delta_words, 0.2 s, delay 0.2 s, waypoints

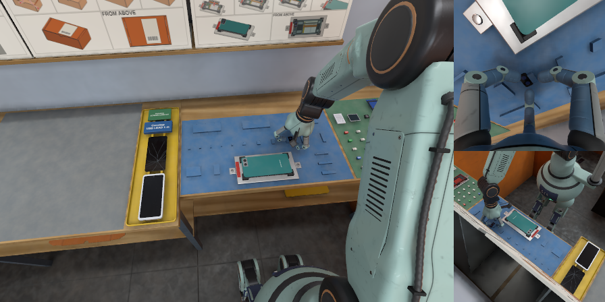R 234 650 456, -6 100 8, -58 -10 81, 32, tips 0 -24 133, 20 12 132, -21 12 133. Base. Camera 1488, 0 85 53, 100 0 0

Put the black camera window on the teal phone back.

R left 1 down 13 away 2 tipaway 0 close 1t500501499i501500500m500500500 B500500500
